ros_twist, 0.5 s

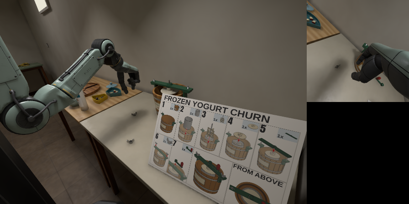R 437 254 222, 0 1 -100, 82 57 1, 20, tips 20 29 149, 20 84 150, 8 53 90, -13 49 80. Base. Camera 303 -475 505, 30 84 -46, 92 -38 -10

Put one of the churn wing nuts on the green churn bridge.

twist: {linear: {x: 0.026, y: 0.078, z: -0.157}, angular: {x: 0.03, y: -0.05, z: 0.68}}
gripper: {position: 0.020}
thumb: {thumb_x: 0.000, thumb_y: 0.000, thumb_z: 0.000}
index: {index_x: 0.000, index_y: 0.000, index_z: 0.000}
middle: {middle_x: 0.000, middle_y: 0.000, middle_z: 0.000}
ring: {ring_x: 0.000, ring_y: 0.000, ring_z: 0.000}
cmd_vel: {linear: {x: 0.000, y: 0.000}, angular: {z: 0.000}}
